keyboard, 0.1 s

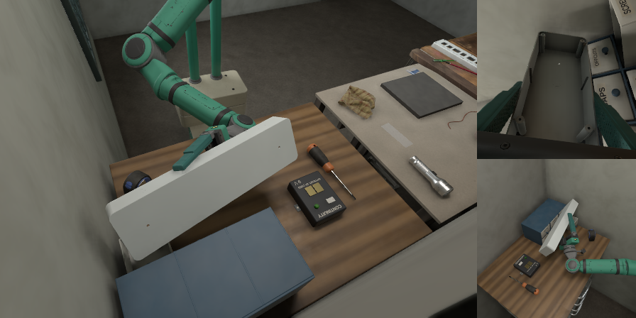R -63 446 257, -36 -31 -88, 33 83 -44, 102. Camera 613, 5 80 60, 100 -6 0

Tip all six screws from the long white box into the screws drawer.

> d2 r2 s1 i2 j2 x6
